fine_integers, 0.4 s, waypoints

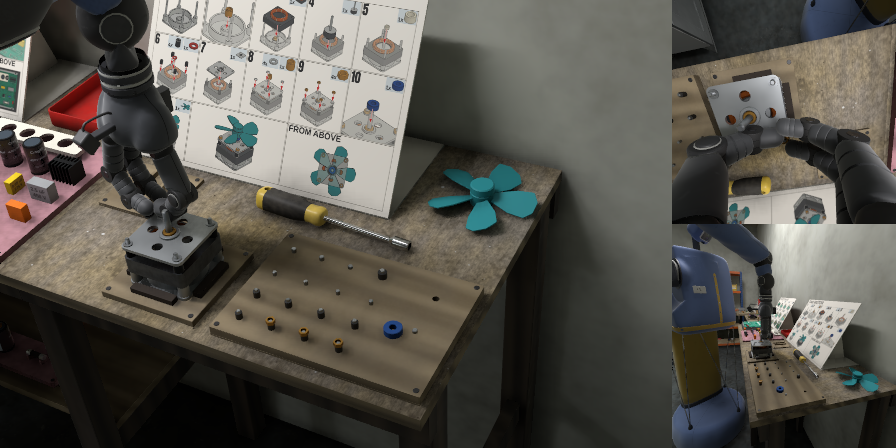R 594 51 63, -1 -1 -100, -69 73 0, 0, tips 0 -12 160, 15 0 157, -15 13 162. Camera 787 -917 766, 2 79 -62, 99 -9 -7
59411,5129,6318,11566,-29138,46,0,0,-1174,15976,1517,12,15657,-1517,1253,16198

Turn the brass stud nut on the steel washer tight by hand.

59441,5101,6290,11650,-29097,94,832,0,-1876,15976,1517,1017,15755,-1517,1924,16180
